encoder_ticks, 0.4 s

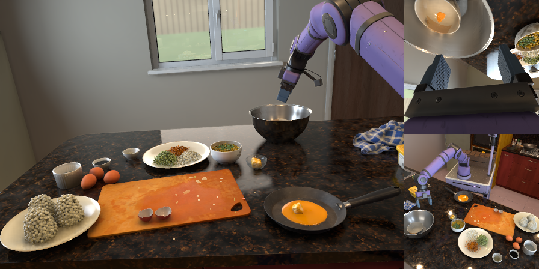R joints -6 53 -27 61 42 57 101, 1075 -128 224, 32 19 -93, -76 64 -14, 80. Camera -23 462 510, 92 -21 -33, -25 -97 -7
1982,2652,1744,2740,2527,2700,3197,80

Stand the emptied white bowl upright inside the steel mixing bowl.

done
